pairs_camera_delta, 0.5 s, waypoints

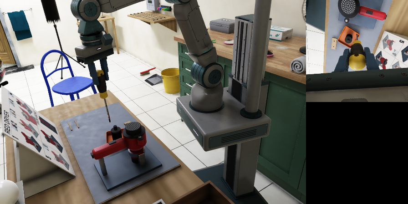R -174 -77 831, 10 87 48, -66 42 -62, 32. Base. Camera 647, -9 -87 -48

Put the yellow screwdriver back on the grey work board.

position x=-119 y=+41 z=+144 rotation rx=-11.3 ry=+16.3 rz=-2.4 grip=-3 | base forward=+0 left=+0 turn_left=+0.0
